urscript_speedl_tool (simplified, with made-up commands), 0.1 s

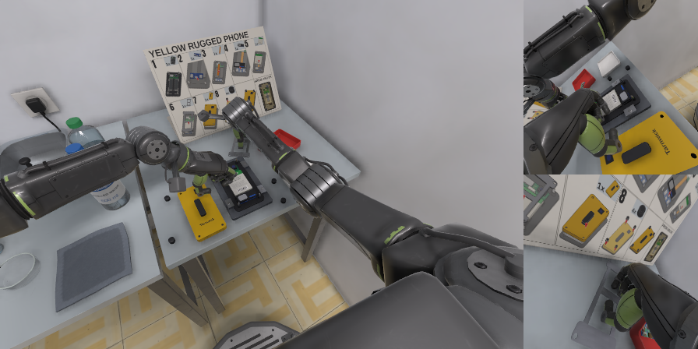R -68 541 622, 1 100 1, 8 -1 100, 12, tips 17 28 106, 18 67 107, 6 44 74, -10 40 66, -21 39 59. L -119 490 372, 1 100 1, -87 1 -50, 18, tips 17 -23 106, 17 -69 108, 7 -44 74, -10 -40 66, -22 -39 59. Base. Head -23 49. Camera 536, 0 76 66, 100 0 0

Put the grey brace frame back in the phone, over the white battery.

right: speedl(in_tool([0.000, 0.000, 0.000, 0.00, 0.00, 0.00]), a=5)
right: rq_move(221)
right: set_thumb([0.000, 0.000, 0.000])
right: set_index([-0.009, -0.011, 0.007])
right: set_middle([0.000, 0.000, 0.000])
right: set_ring([0.000, 0.000, 0.000])
right: set_little([0.000, 0.000, 0.000])
left: speedl(in_tool([0.016, 0.142, 0.020, 0.00, 0.00, 0.00]), a=5)
left: rq_move(218)
left: set_thumb([0.000, 0.000, 0.000])
left: set_index([0.000, -0.029, 0.010])
left: set_middle([-0.010, 0.000, 0.007])
left: set_ring([0.000, -0.010, 0.010])
left: set_little([0.000, 0.000, 0.010])
set_base([0.000, 0.000, 0.00])
set_head([0.00, 0.00])
